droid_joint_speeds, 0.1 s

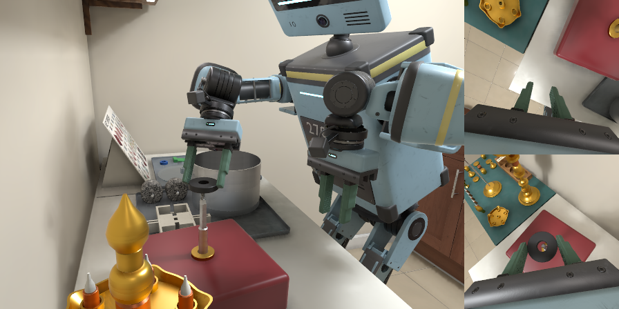R joints 111 -3 -80 77 68 -66 28, 548 186 1034, 36 49 -80, 80 -60 -1, 57. L joints 126 78 -93 134 -83 94 -113, 351 332 1002, 1 -1 -100, 18 -98 1, 34. Torso joints 430. Base. Camera 731 752 1261, -38 -88 -28, -92 39 2

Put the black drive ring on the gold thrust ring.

[-0.18, 0.03, -0.09, 0.04, -0.17, 0.12, 0.03, 0.52, 0.00, 0.00, 0.00, 0.00, 0.00, 0.00, 0.00, 0.69, 0.000, 0.000, 0.000, 0.00]
